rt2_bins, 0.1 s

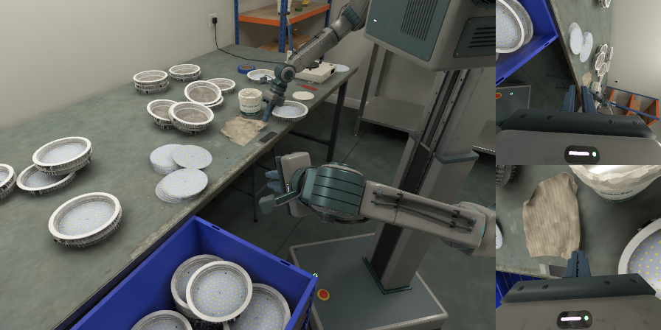R 313 -498 789, 39 12 -91, -68 -62 -38, 2. L 463 171 1003, 24 -83 -51, 10 -50 86, 12. Camera 607 657 1412, -15 -79 -59, -98 19 -1

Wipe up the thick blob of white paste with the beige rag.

0 128 128 128 128 128 128 246 128 128 128 128 128 128 226
